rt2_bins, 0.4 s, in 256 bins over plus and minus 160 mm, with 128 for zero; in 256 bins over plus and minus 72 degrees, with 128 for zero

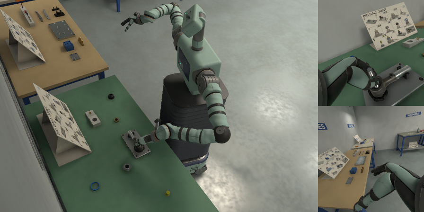R 357 -460 1148, 78 9 -62, 1 -99 -13, 81, tips 13 -10 103, 18 89 104, 3 90 105. L 447 319 899, 15 -44 -88, -97 -24 -5, 8, tips 14 -30 104, 20 -49 105, 5 -51 104. Base. Camera 717 1206 2235, -25 -62 -74, -95 30 8

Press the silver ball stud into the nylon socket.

0 129 128 128 128 128 128 0 128 128 128 128 128 128 128 128 128 128 129 132 128 128 128 255 129 139 132 129 122 130 128 122 130 128 128 128
